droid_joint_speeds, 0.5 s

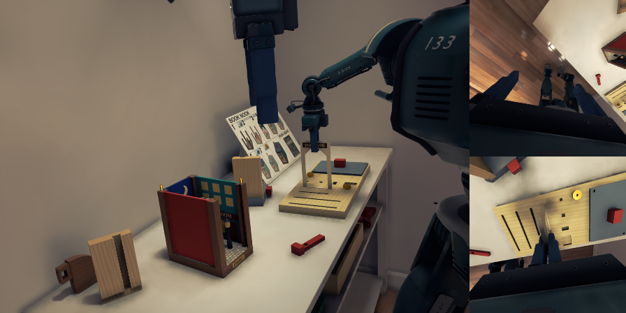R joints 72 120 -97 106 -89 66 15, 177 -601 171, -1 -2 -100, -48 -87 2, 5. L joints 138 44 -111 102 -55 98 -126, 403 205 469, 0 0 -100, 0 -100 0, 110. Torso joints 443. Base. Camera 437 653 540, 1 -96 -28, -99 2 -11

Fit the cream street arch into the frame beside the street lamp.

[0.02, 0.00, 0.49, 0.27, 0.09, 0.45, 0.00, 1.00, 0.00, 0.00, 0.00, 0.00, 0.00, 0.00, 0.00, 0.00, 0.001, 0.000, 0.000, 0.000]
